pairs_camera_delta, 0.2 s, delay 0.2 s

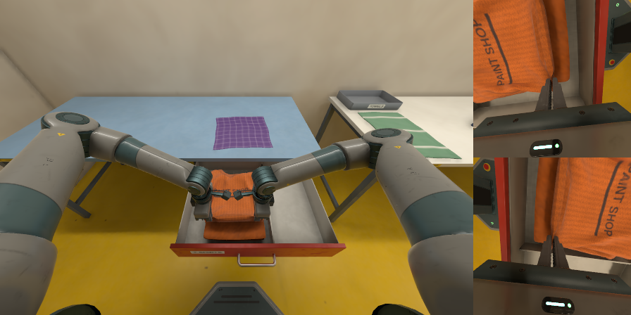R 86 252 666, 0 70 71, 0 -71 70, 5. L -115 252 665, 0 70 71, 0 71 -70, 5. Base. Head 0 45. Camera 1424, 0 -71 -71

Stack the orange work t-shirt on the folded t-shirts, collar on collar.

R: position x=+0 y=+38 z=-5 rotation rx=-0.1 ry=-0.1 rz=-0.2 grip=-5 | L: position x=+0 y=+38 z=-5 rotation rx=-0.1 ry=-0.1 rz=-0.2 grip=-5 | base forward=+0 left=+0 turn_left=+0.0
